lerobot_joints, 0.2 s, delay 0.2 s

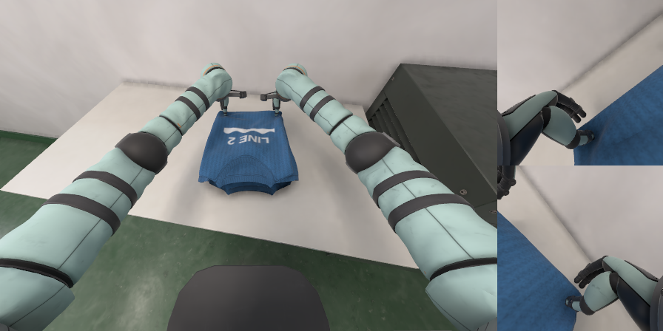R joints 80 23 -42 47 58 -76 57, 736 -112 84, 1 0 -100, 100 -1 1, 25, tips 13 21 104, 18 59 105, 4 59 105. L joints 81 16 -36 41 48 -81 67, 737 95 84, 1 0 -100, -99 -17 -1, 25, tips 12 -22 104, 18 -59 105, 3 -60 105. Torso joints 203. Base. Head 0 45. Camera 166 0 512, 57 0 -82, 0 -100 0
{"right_j1.pos": 79.9, "right_j2.pos": 22.6, "right_j3.pos": -42.4, "right_j4.pos": 46.7, "right_j5.pos": 57.8, "right_j6.pos": -76.1, "right_j7.pos": 57.2, "right_grip.pos": 31, "right_thumb_x.pos": 12.7, "right_thumb_y.pos": 21.2, "right_thumb_z.pos": 104.4, "right_index_x.pos": 17.5, "right_index_y.pos": 59.1, "right_index_z.pos": 105.4, "right_middle_x.pos": 3.7, "right_middle_y.pos": 59.0, "right_middle_z.pos": 105.3, "left_j1.pos": 81.4, "left_j2.pos": 15.6, "left_j3.pos": -35.8, "left_j4.pos": 40.6, "left_j5.pos": 47.8, "left_j6.pos": -81.1, "left_j7.pos": 66.8, "left_grip.pos": 31, "left_thumb_x.pos": 12.4, "left_thumb_y.pos": -22.0, "left_thumb_z.pos": 104.4, "left_index_x.pos": 17.7, "left_index_y.pos": -59.1, "left_index_z.pos": 105.3, "left_middle_x.pos": 3.2, "left_middle_y.pos": -59.6, "left_middle_z.pos": 104.8, "t1.pos": 202.8, "forward.pos": 0.0, "left.pos": 0.0, "turn_left.pos": 0.0, "pan.pos": -0.1, "tilt.pos": 44.9}

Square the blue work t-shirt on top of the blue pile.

{"right_j1.pos": 80.3, "right_j2.pos": 23.5, "right_j3.pos": -42.2, "right_j4.pos": 48.4, "right_j5.pos": 56.9, "right_j6.pos": -76.1, "right_j7.pos": 57.9, "right_grip.pos": 42, "right_thumb_x.pos": 12.7, "right_thumb_y.pos": 16.4, "right_thumb_z.pos": 104.6, "right_index_x.pos": 17.5, "right_index_y.pos": 62.1, "right_index_z.pos": 105.3, "right_middle_x.pos": 3.7, "right_middle_y.pos": 62.1, "right_middle_z.pos": 105.2, "left_j1.pos": 81.6, "left_j2.pos": 16.4, "left_j3.pos": -35.7, "left_j4.pos": 42.7, "left_j5.pos": 46.8, "left_j6.pos": -81.5, "left_j7.pos": 67.8, "left_grip.pos": 43, "left_thumb_x.pos": 12.6, "left_thumb_y.pos": -15.5, "left_thumb_z.pos": 104.1, "left_index_x.pos": 17.7, "left_index_y.pos": -62.0, "left_index_z.pos": 105.2, "left_middle_x.pos": 3.2, "left_middle_y.pos": -62.4, "left_middle_z.pos": 104.8, "t1.pos": 202.8, "forward.pos": 0.1, "left.pos": 0.0, "turn_left.pos": 0.0, "pan.pos": -0.1, "tilt.pos": 44.8}
